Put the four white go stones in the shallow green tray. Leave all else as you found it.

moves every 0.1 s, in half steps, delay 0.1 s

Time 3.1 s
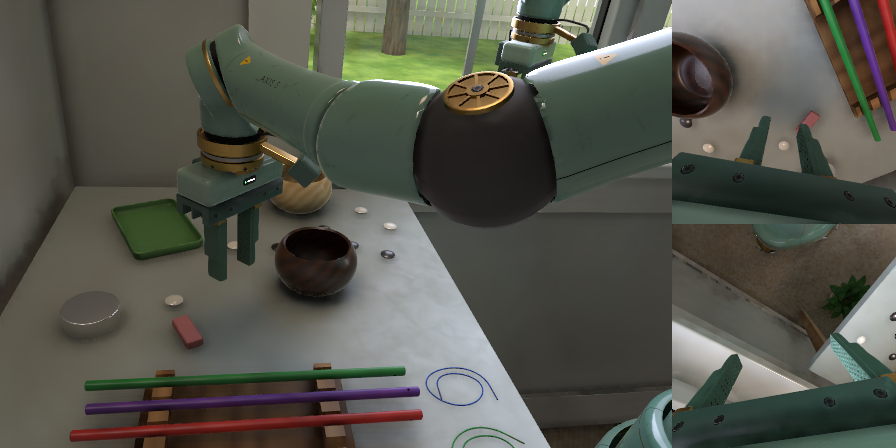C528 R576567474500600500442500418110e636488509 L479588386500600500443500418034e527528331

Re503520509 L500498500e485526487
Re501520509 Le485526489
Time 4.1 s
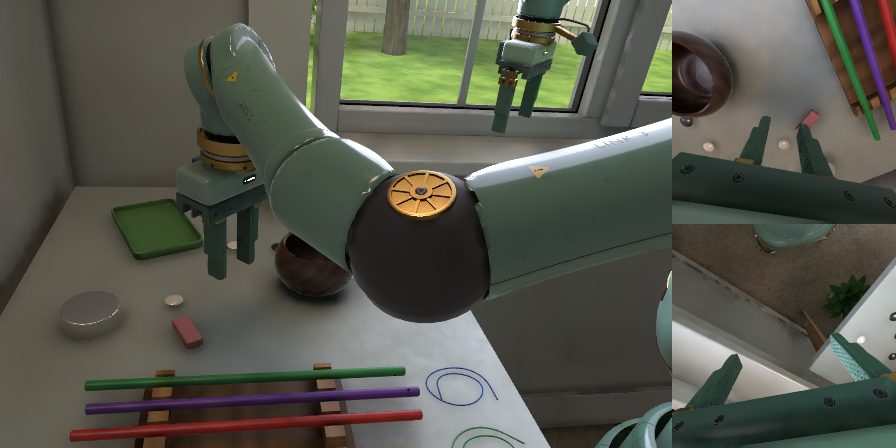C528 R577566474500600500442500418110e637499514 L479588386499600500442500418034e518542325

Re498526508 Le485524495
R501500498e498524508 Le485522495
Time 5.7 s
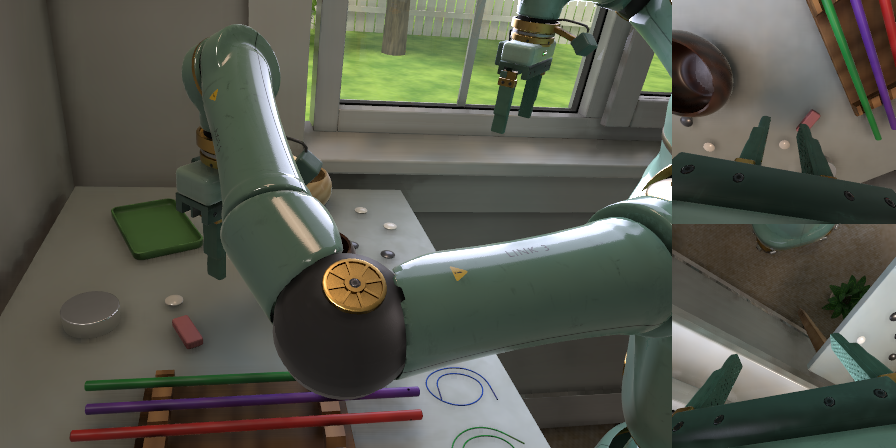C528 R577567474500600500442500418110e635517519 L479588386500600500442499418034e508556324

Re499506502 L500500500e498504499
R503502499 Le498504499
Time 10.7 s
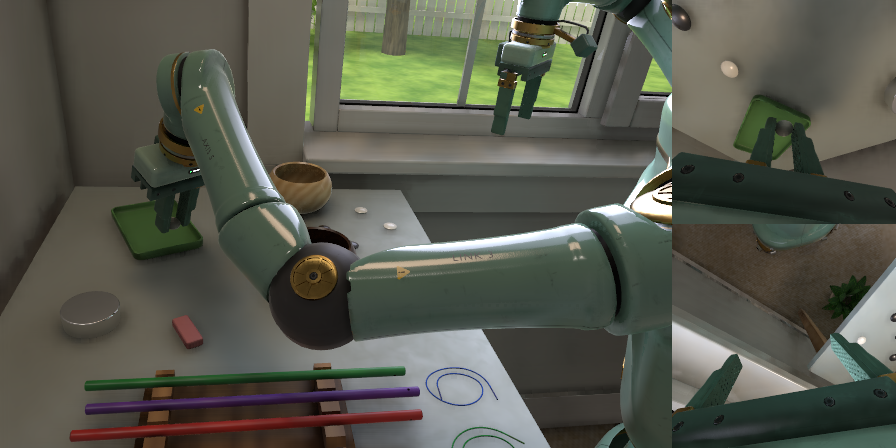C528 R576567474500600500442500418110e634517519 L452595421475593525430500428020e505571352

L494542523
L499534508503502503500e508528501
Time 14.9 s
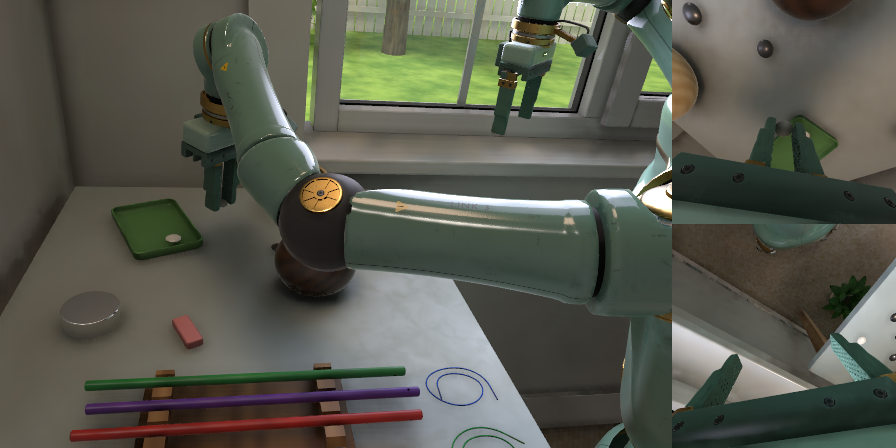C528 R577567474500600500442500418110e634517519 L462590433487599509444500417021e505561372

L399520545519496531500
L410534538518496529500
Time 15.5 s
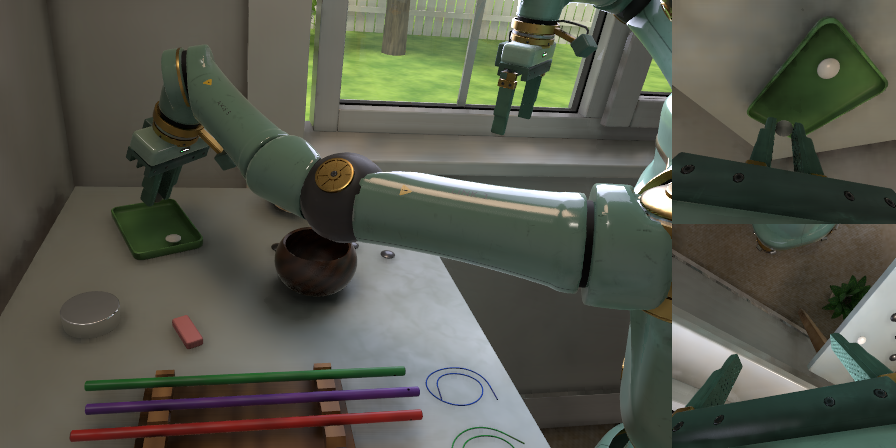C528 R576567475500600500442500418110e634517519 L438598444465591522447500415020e509561382

L497528501
L503514499
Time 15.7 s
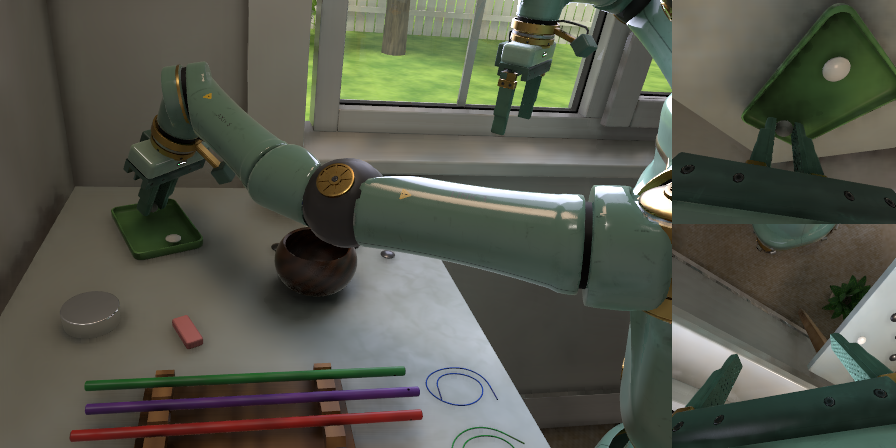C528 R576567474500600500442500418110e634517519 L437603444463590523447500415020e509563382

hold
L501498498502500501500
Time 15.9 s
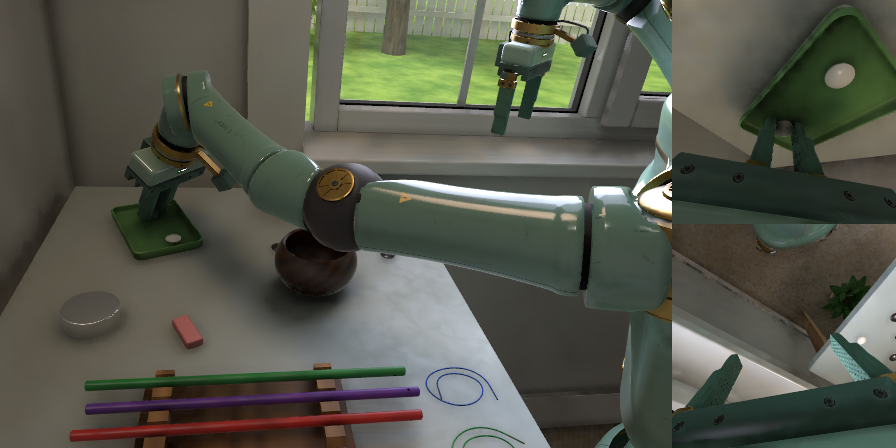C528 R576567474500600500442500418110e634517519 L437605444463590523447500415020e509564382

hold
hold
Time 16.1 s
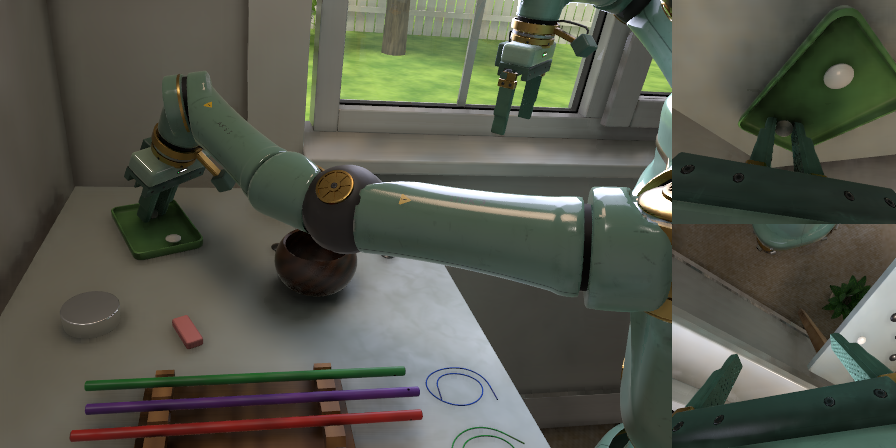C528 R576567474500600500442500418110e634517519 L437605444463590523447500415020e509564381

L502500501500500500510
L502498501500500500508
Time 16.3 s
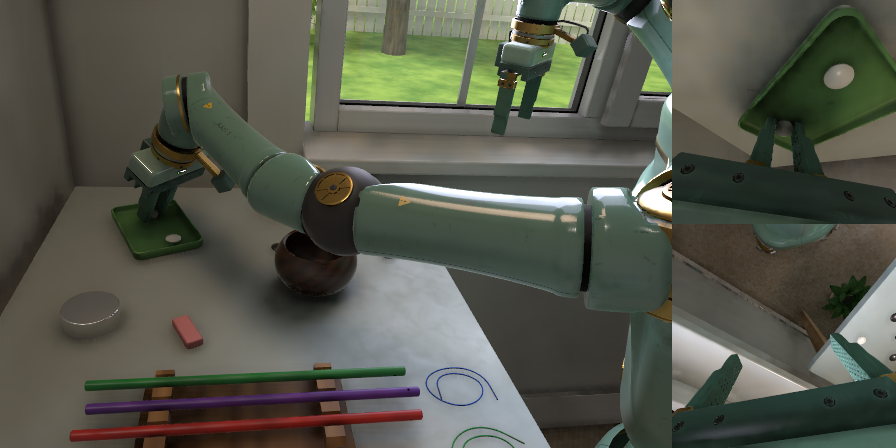C528 R576567474500600500442500418110e634517519 L437605444463590524447500415020e509565381

hold
L501498498
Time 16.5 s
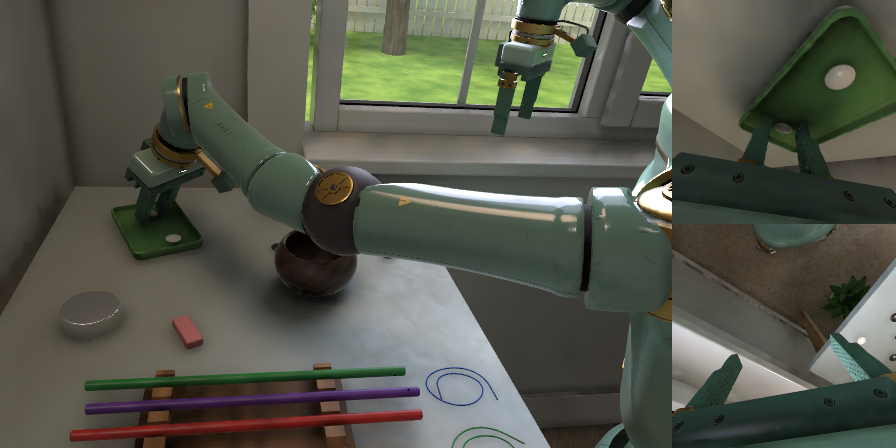C528 R576567474500600500442500418110e634517519 L437605444463590524447500415028e509565381

L501496498
L504476499
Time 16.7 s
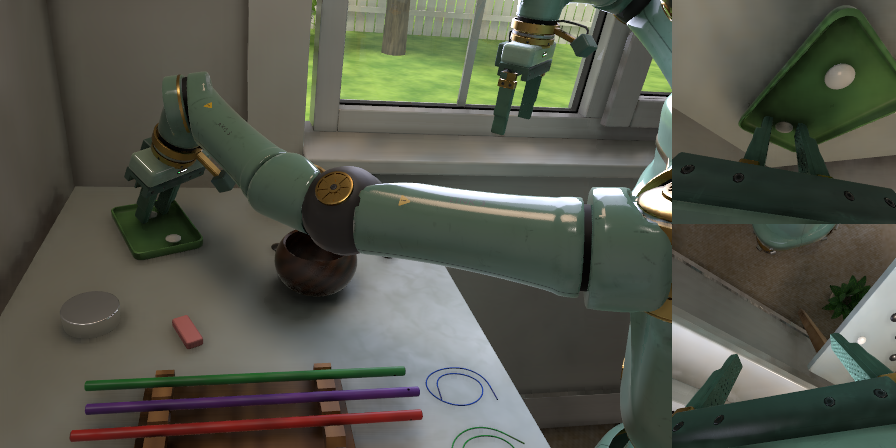C528 R576567474500600500442500418110e634517519 L437605444463590524447500415028e509565381

L511454504498500499500
L537438510497500497500
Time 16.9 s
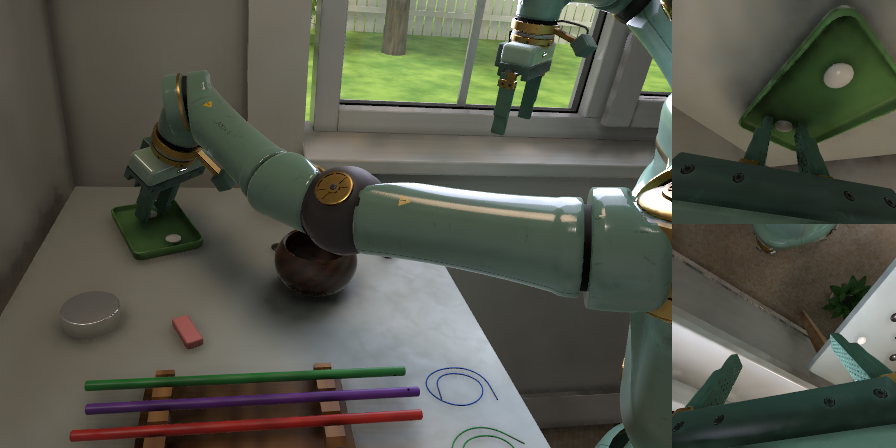C528 R576567474500600500442500418110e634517519 L437603444463590524447500415028e509564381

L566434517494500492500
L588446520493500489500
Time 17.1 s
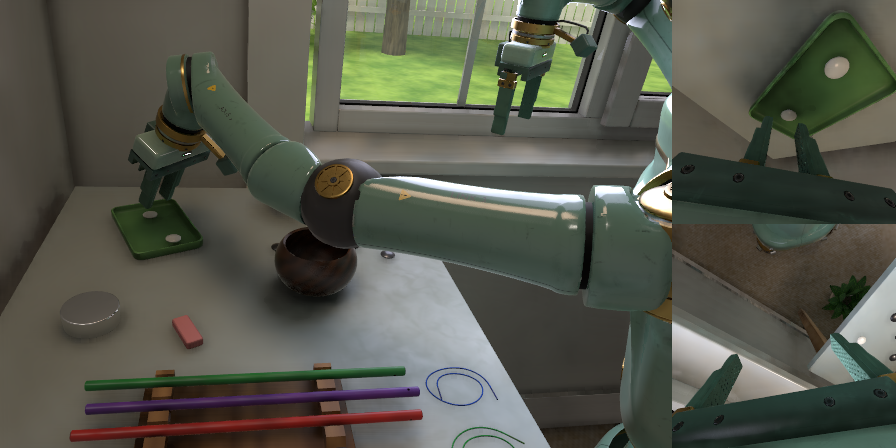C528 R576567474500600500442500418110e634517519 L440597445464590523447500415028e509562381

L599458524492502487505
L606470524492502485500
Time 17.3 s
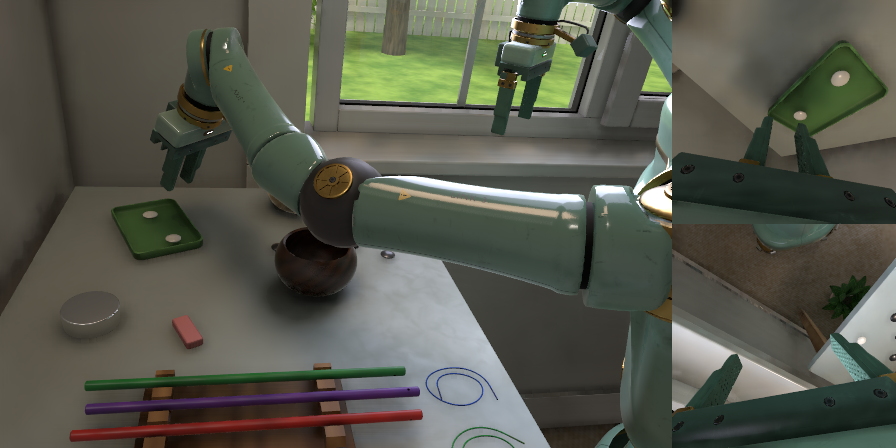C528 R576567474500600500442500418110e634517519 L452590448468592520446500416028e509563381

L607476526490502484500e506494515
L609484527488502484500e506486519
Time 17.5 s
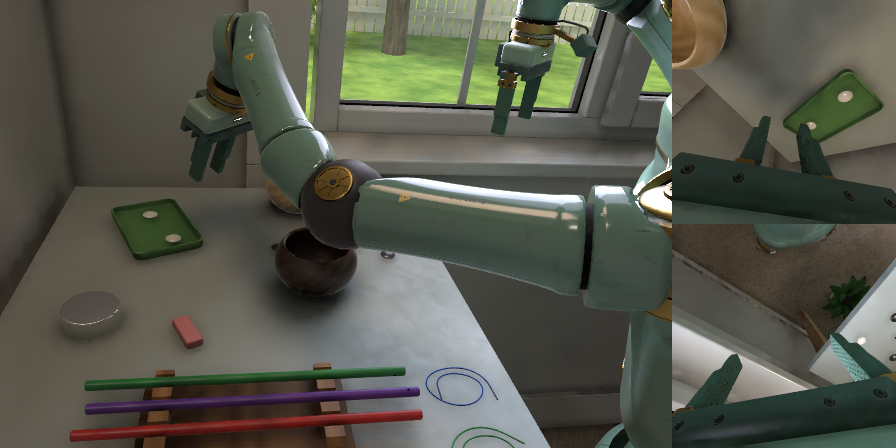C528 R576567474500600500442500418110e634517519 L460587450471594518446500416033e509563381

L611486528488502484500
L613488526489502482500
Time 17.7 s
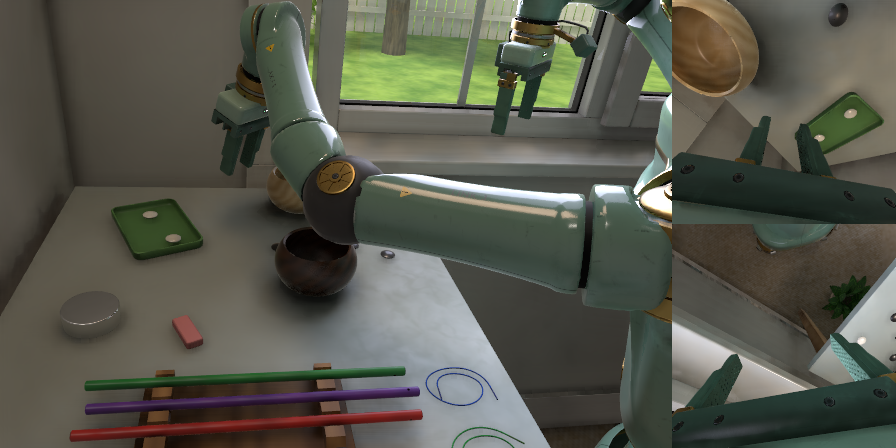C528 R576567474500600500442500418110e634517519 L474585454478596514445499416033e510561384

L613492526489502482500
L612500526488502484500
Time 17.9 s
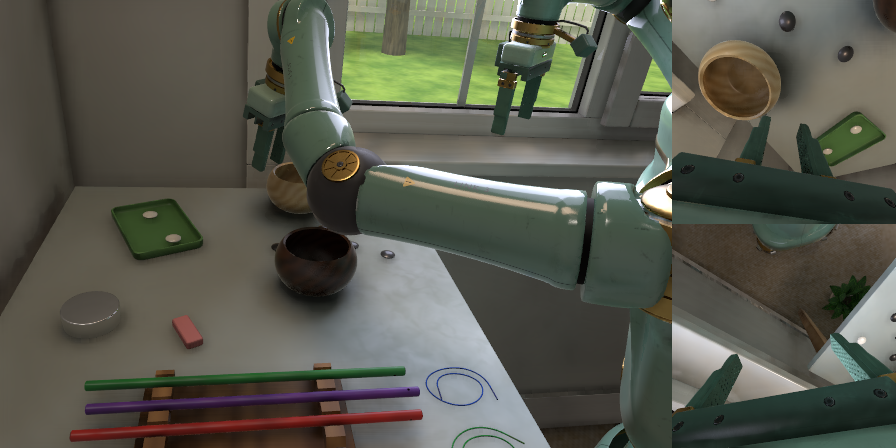C528 R576567474500600500442500418110e634517519 L486584456483598511444500417033e511558387

L612506526490502484500
L609518527492502485500
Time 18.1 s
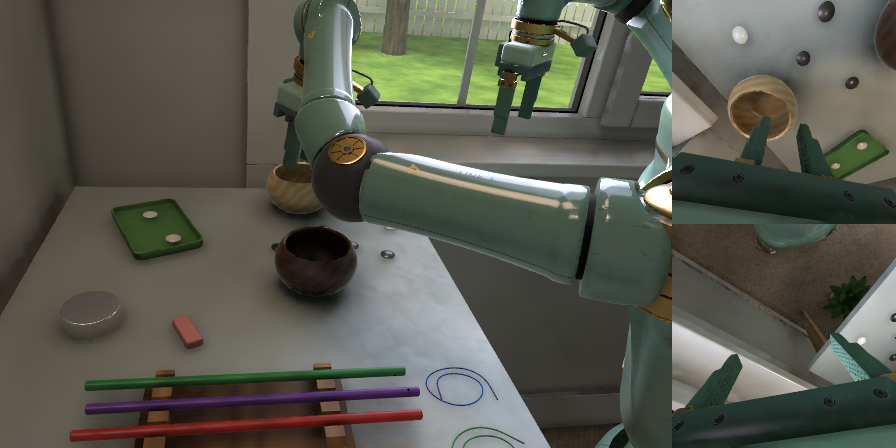C528 R576567474500600500442500418110e634517519 L498585459488599507444499417033e512556389

L603534525492502485500
L582550518492502487500e519528527
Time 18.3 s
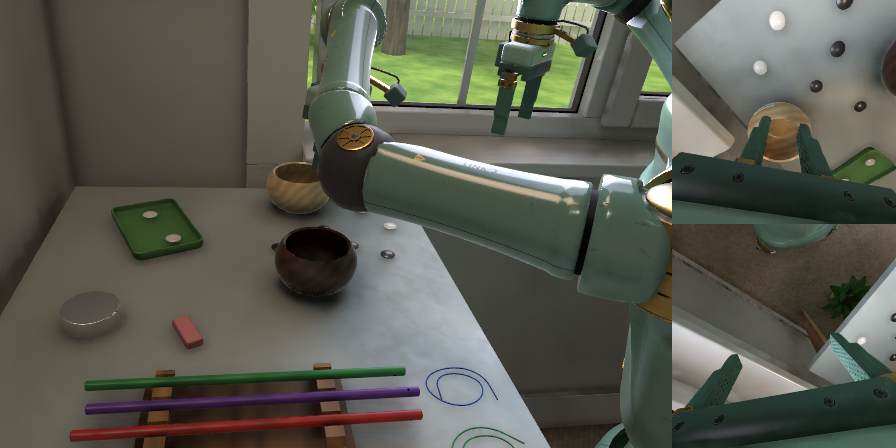C528 R576567474500600500442500418110e634517519 L506586461492600505443499418033e513556391

L557558512495502490500
L532552506498500493500
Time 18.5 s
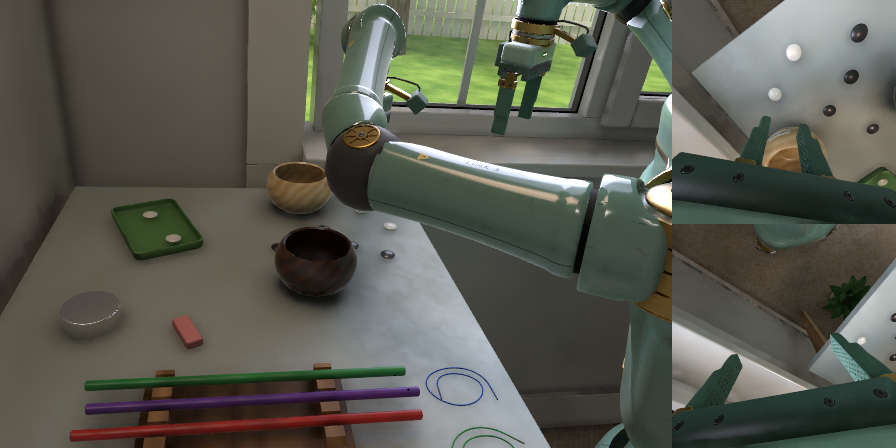C528 R577567475500600500442500418110e634517519 L516593464497600501443499418033e515561394

L514538502499500496500
L506520500
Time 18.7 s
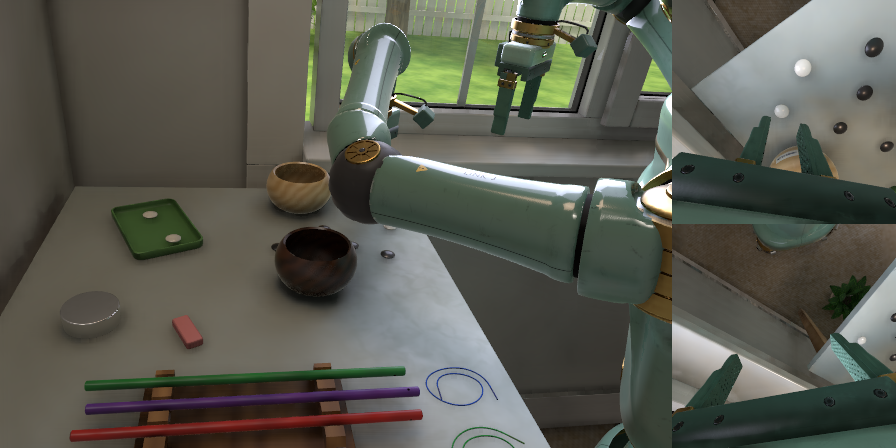C528 R576567475500600500442500418110e634517519 L519597464499600501443500418033e516563395

hold
hold
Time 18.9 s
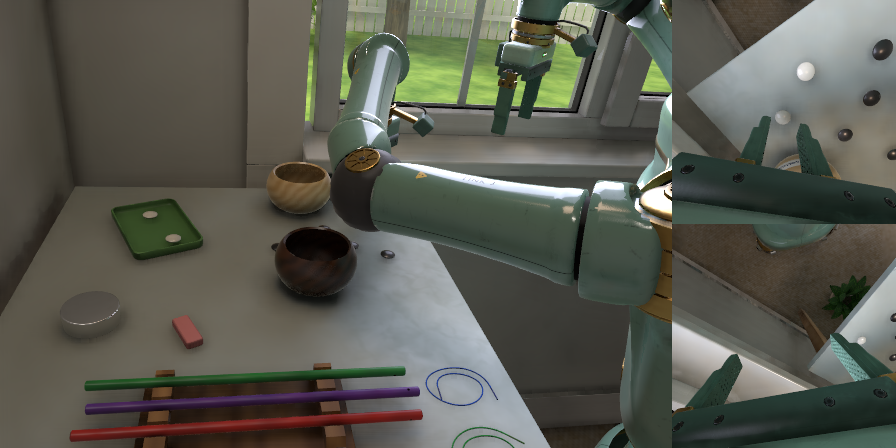C528 R576567474500600500442500418110e634517519 L519600464500600500443500418033e516564395

L501498498
L501500498
L502510501
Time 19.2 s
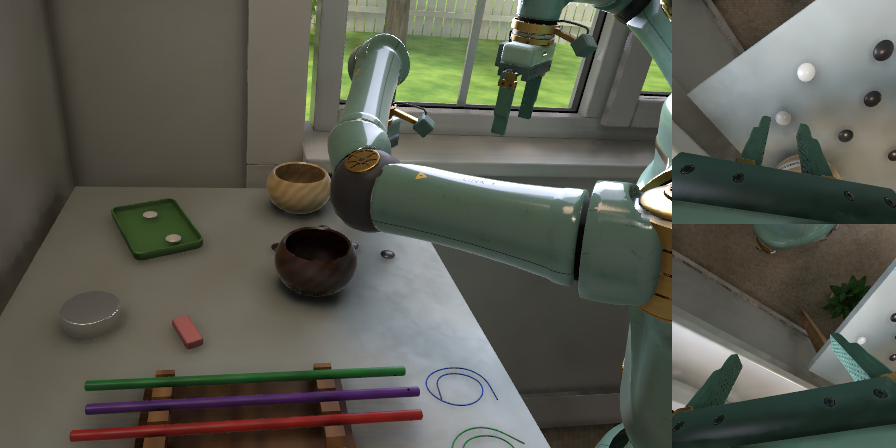C528 R576567474500600500442500418110e634517519 L519600464500600501442500418033e516564395

L502520501
L502526501
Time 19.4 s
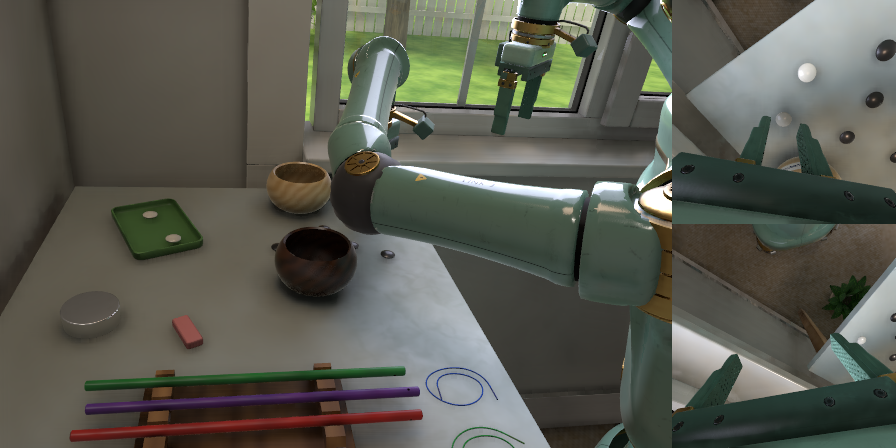C528 R576567474500600500442500418110e634517519 L520602465500600500443500418033e516566395

L503526499
L503520499
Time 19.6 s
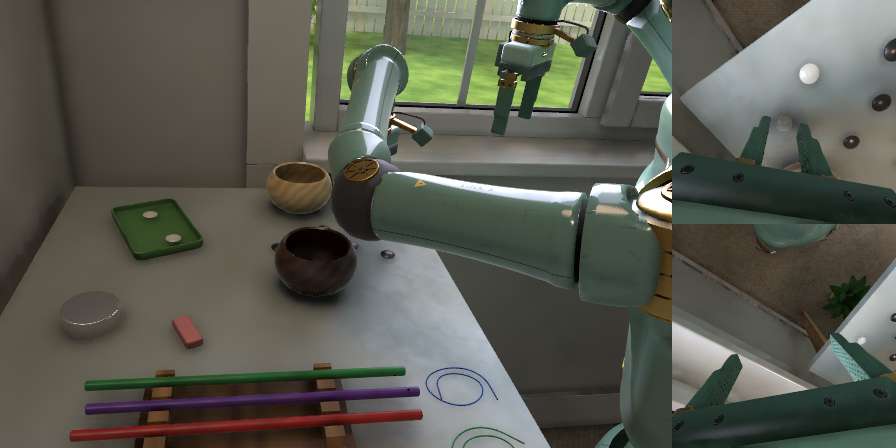C528 R576567474500600500442500418110e634517519 L520605465500600500443500418033e517568394

L501512498497500501482
hold
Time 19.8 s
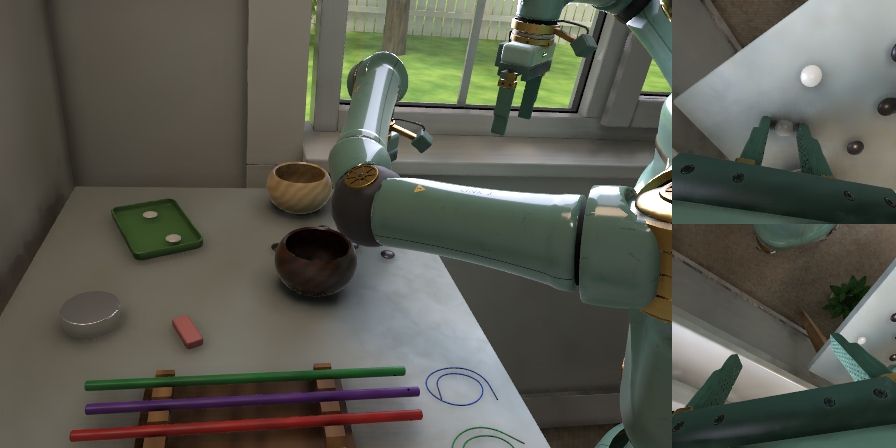C528 R576567474500600500442500418110e634517519 L520606465500600500442500418033e517569394

L500498500500500500500
hold
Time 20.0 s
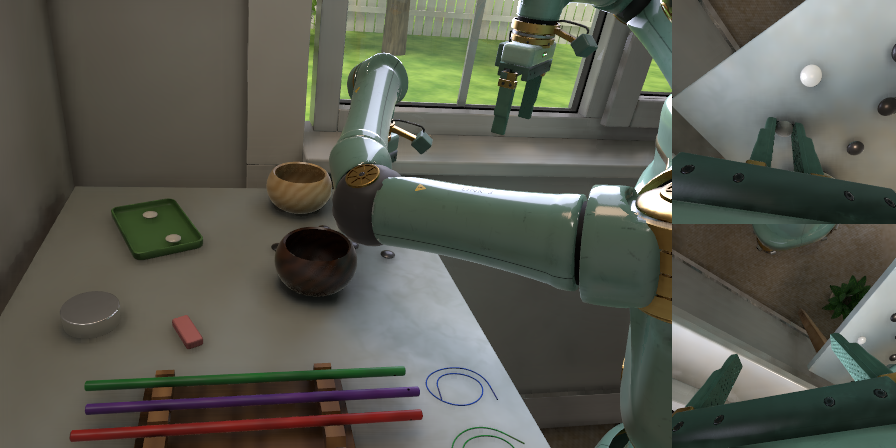C528 R576567474500600500442500418110e634517519 L520607465500600499442499418020e517569395

hold
hold
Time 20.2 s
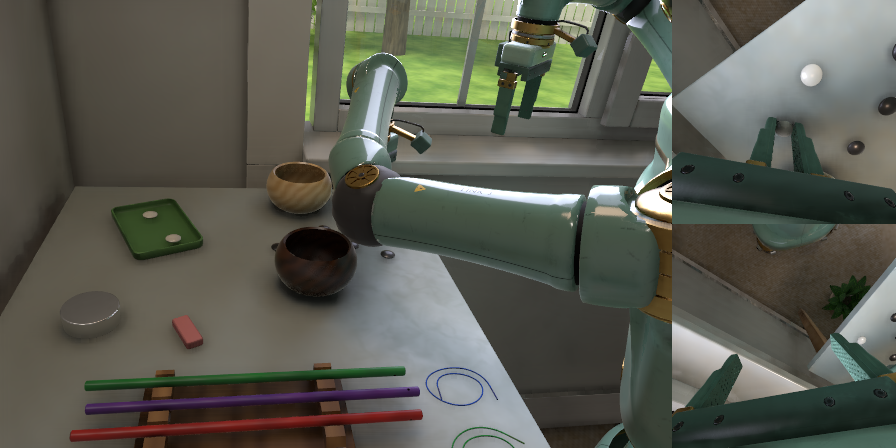C528 R576567474500600500442500418110e634517519 L520607465500600500443500418020e517569394

L501476498
L496450499501500503500e495470503
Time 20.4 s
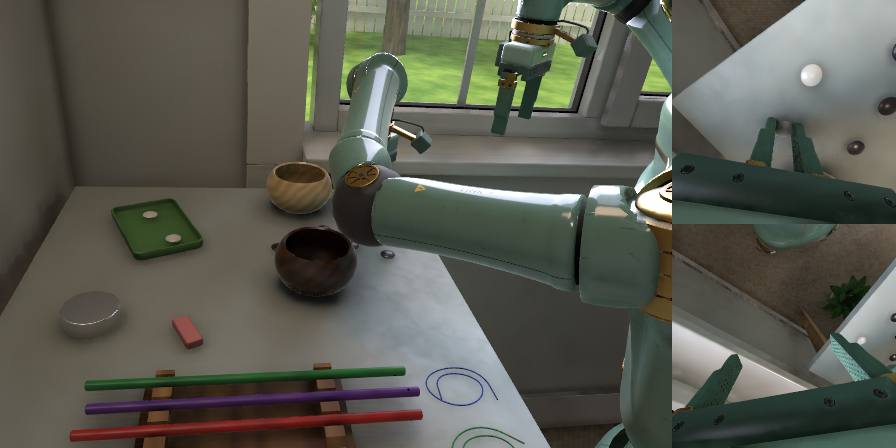C528 R576567475500600500442500418110e634517519 L520605465500600500443500418020e517568394

L485422495503500505500e490454497
L470410490504500506500
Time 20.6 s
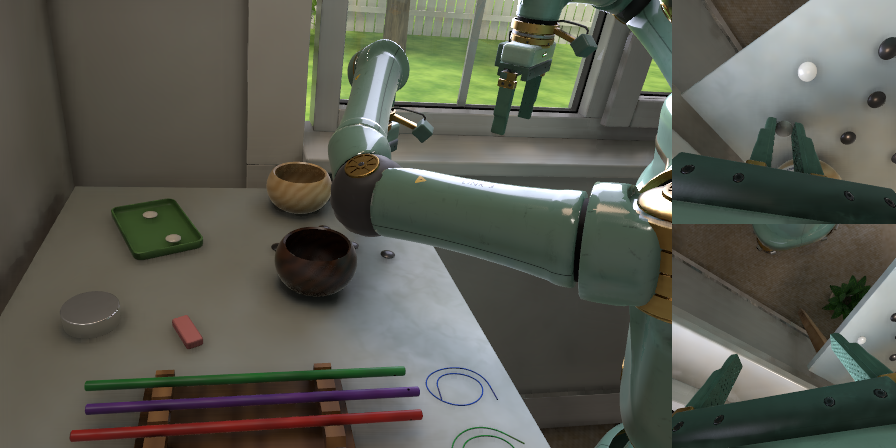C528 R576567475500600500442500418110e634517519 L518597464498600501443500418020e516563394

L445418480508500509500
L425436473509500511500
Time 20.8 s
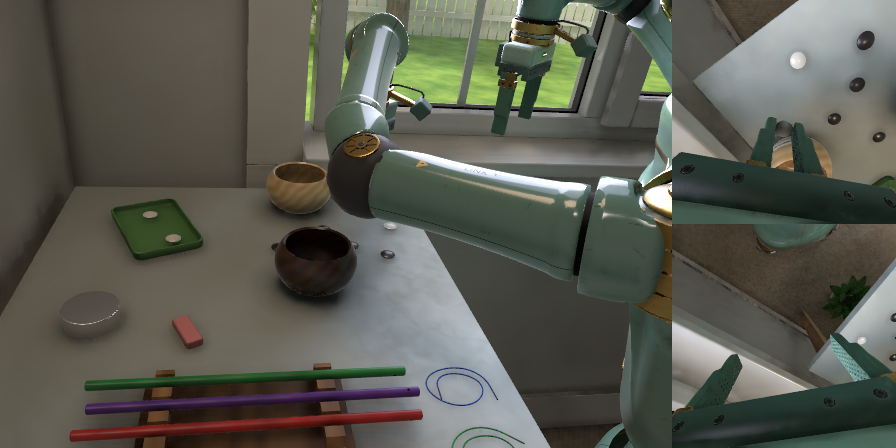C528 R577567475500600500442500418110e634517519 L513588463495600504443500418020e514557392

L407458468508502513500
L399478467508502513500e484512465
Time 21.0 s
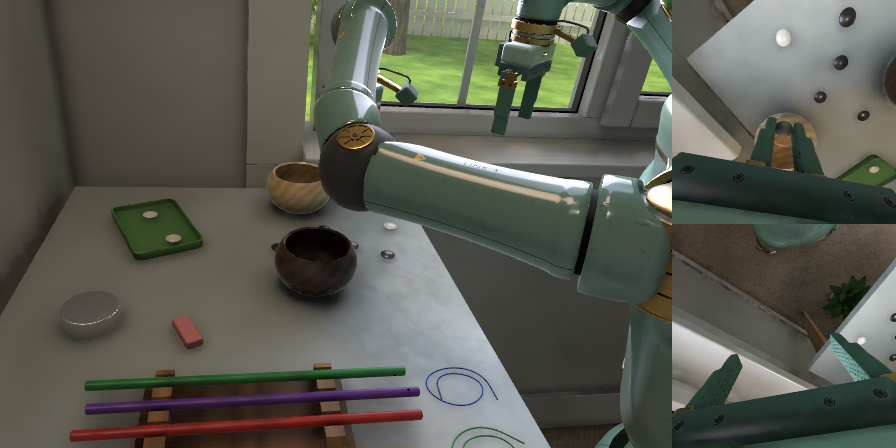C528 R576567474500600500442500418110e634517519 L503584459491599507442500419020e511555388

L398496465510500516500e488532467
L396508464510500516500e490540467
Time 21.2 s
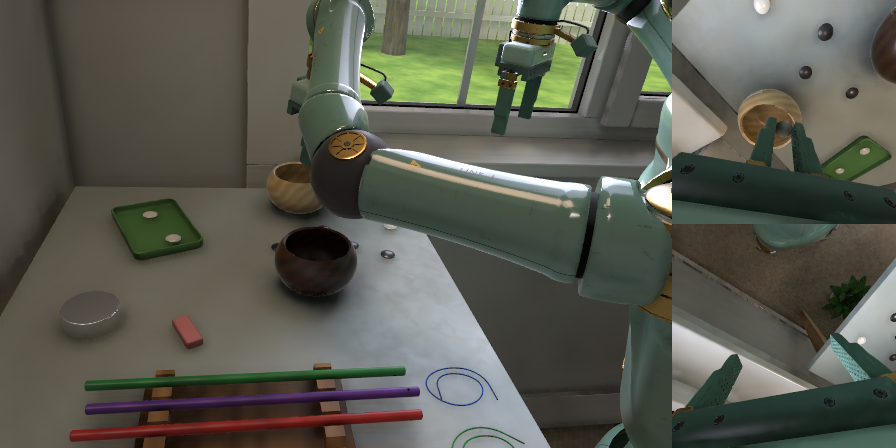C528 R576567474500600500442500418110e634517519 L495583457488599510442501419020e510556386

L396516464512500516500
L396524464512500516500
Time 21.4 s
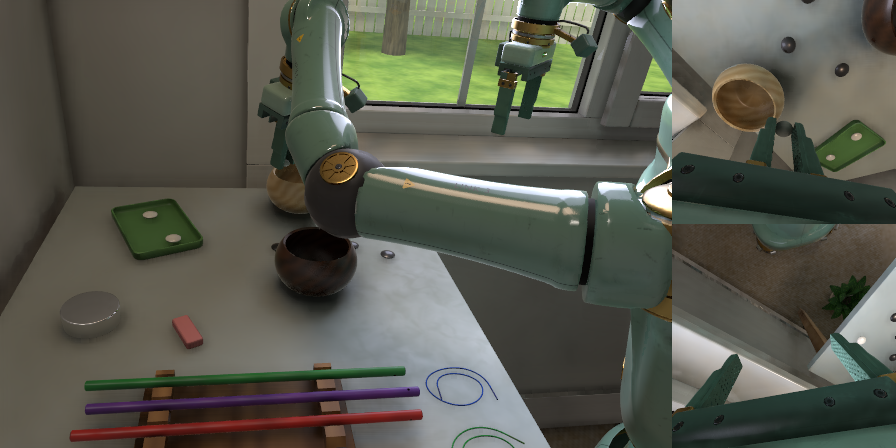C528 R576567474500600500442500418110e634517519 L481584452481597514442501419020e509563381

L398524465509500518500
L400526465510500516500
